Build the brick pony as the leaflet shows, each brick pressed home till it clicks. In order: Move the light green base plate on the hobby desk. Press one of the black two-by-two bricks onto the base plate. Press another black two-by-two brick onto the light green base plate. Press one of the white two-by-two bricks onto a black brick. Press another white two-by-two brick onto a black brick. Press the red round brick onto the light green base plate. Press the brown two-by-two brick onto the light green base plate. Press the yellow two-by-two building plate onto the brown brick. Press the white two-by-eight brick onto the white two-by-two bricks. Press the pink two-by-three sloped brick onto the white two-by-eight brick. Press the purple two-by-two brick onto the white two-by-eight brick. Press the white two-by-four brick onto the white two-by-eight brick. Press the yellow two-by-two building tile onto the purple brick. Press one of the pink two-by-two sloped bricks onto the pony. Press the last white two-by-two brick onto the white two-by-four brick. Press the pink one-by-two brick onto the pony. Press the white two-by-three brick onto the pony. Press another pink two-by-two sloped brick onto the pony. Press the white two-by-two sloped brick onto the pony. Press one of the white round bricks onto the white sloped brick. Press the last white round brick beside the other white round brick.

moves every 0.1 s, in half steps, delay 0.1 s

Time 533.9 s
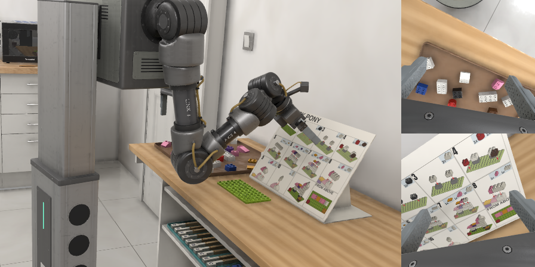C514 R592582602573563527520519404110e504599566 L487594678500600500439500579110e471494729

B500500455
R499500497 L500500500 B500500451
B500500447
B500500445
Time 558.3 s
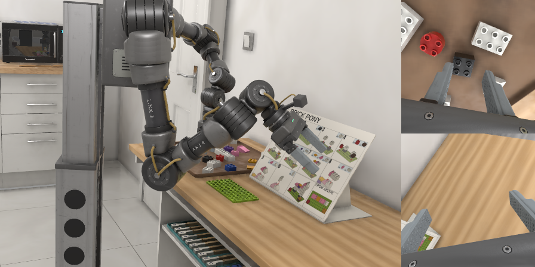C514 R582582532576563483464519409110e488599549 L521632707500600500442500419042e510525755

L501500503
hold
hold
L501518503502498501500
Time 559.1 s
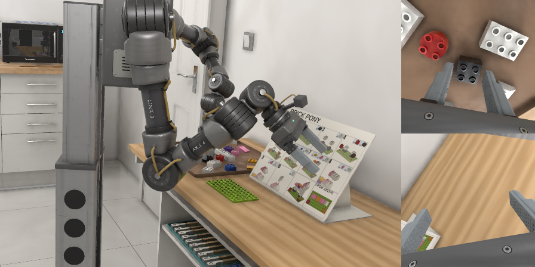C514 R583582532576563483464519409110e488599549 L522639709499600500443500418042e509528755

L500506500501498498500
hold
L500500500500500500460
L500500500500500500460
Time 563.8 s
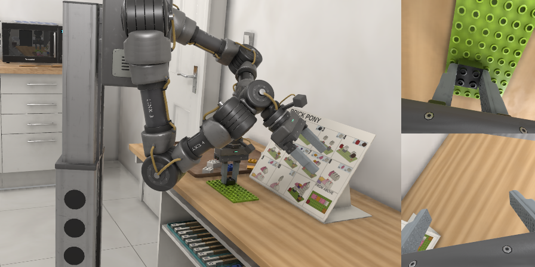C514 R582582532576562483464519409110e488599548 L539640645500600500410500456030e548540697

hold
L499510502
L499504502
L499502502
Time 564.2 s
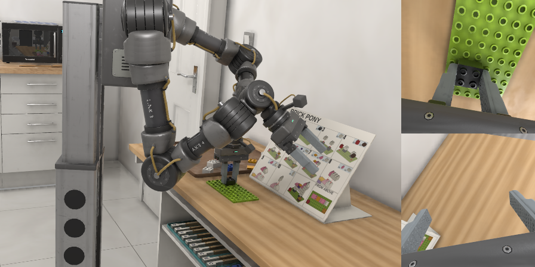C514 R582582532576563483464519409110e488599548 L539640645500600500410500456030e548540697

hold
hold
L500502500500500500510
L500502500500500500508
hold
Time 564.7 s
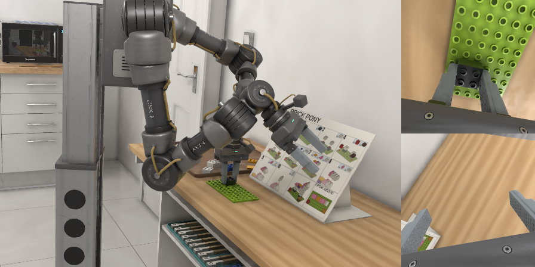C514 R583582532576563483464519409110e488599548 L539640646500600500410500456030e548540698

hold
L498496499
L498480499
L500460504500498500500
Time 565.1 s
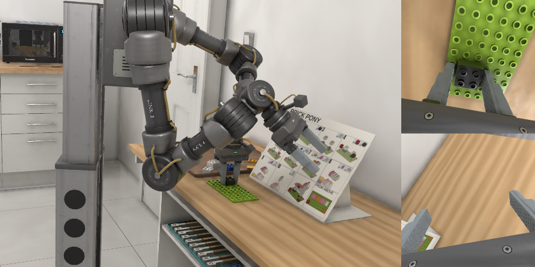C514 R583582532576563483464519409110e488599548 L539640646500600500410500456038e548540698

L499448530500494500500
L495448559500488500503
L492464588500480500500e482460586
L489482606500476500505
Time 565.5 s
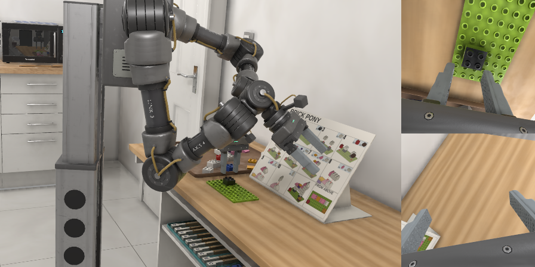C514 R583582531576563483464519409110e488599548 L538631651500600500412500452038e548533704

L489494612499474502500
L490496615499474502500
L491496613500474500500
L490498615502474501500
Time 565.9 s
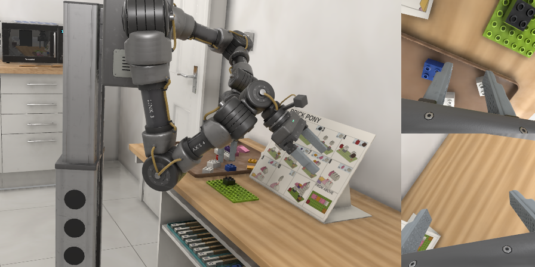C514 R583582532576563483464519409110e488599549 L537628673500600499422499437043e539528727

L489500612502474501500
L491502613500474500500e418476583
L490502615500474500500e414474577
L491502613500474500500e414478568
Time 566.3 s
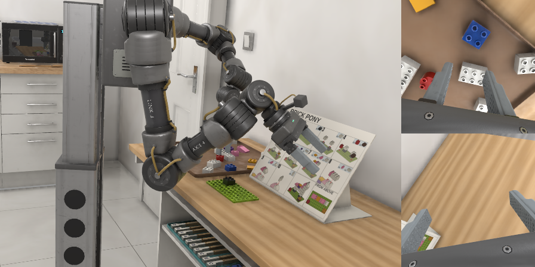C514 R583582532576563483464519409110e488599549 L535628697500600500435500424043e523524746

L489504612500474500500e416480558
L490504615501474498500
L490504615501474498500
L489504612502474501500
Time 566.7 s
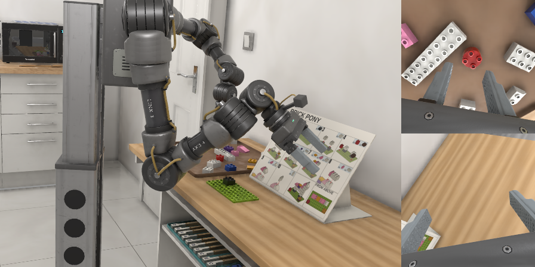C514 R583582532576563483464519409110e488599548 L533628720500600500450500413043e506519759

L491502613502474501500
L491502613500474500500
L491504613500474500500
L490504615500474500500
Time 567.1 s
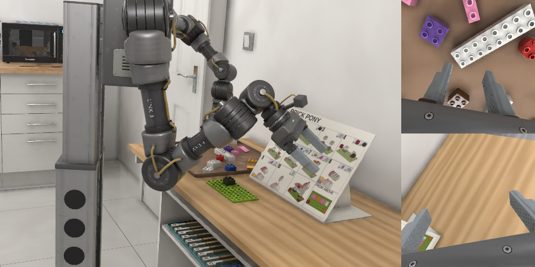C514 R583582532576563483464519409110e488599548 L531629744500600500467500406043e492517765

L491504613500474500500
L490502608500474500500
L493502592503478499500e495496502
L495502571503484499500
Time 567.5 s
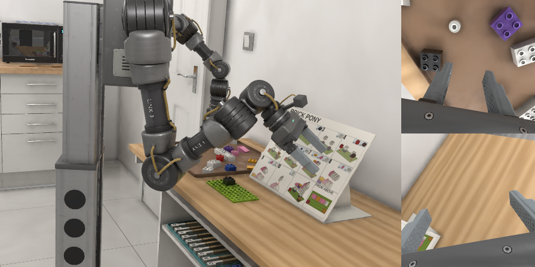C514 R583582532576563483464519409110e488599548 L529630767500600499486499401043e486517767

L496500546502488501500
L498500527
L499500513
hold
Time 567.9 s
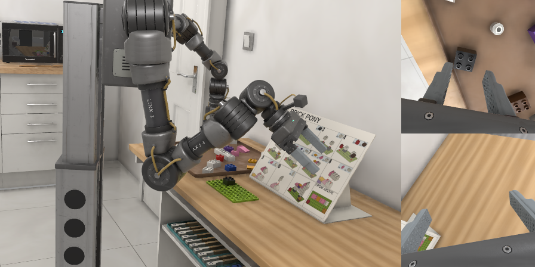C514 R583582532576563483464519409110e488599548 L528630778500600500495500400043e486517767

hold
hold
L504518502
L507536503499500497500
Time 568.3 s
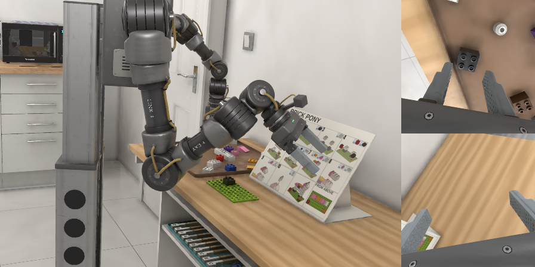C514 R583582532576563483464519409110e488599548 L528631779500600500495500400043e486517767

L506542502
L502534501
L500520500
hold
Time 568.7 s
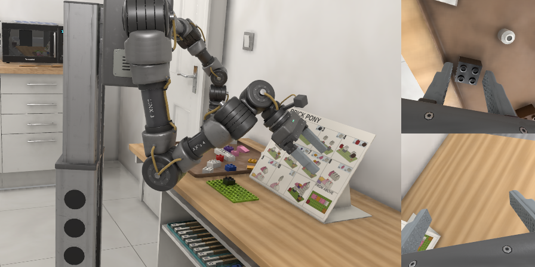C514 R583582532576563483464519409110e488599548 L529638779501600499494499400043e490521765

hold
L500498500502500501460
L500500500502500501460
L501500498500500500460
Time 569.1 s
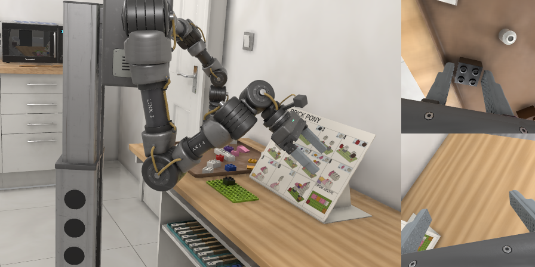C514 R583582532576563483464519409110e488599548 L529639779500600500494500400033e491522765

hold
hold
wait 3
L500474500
L500448496
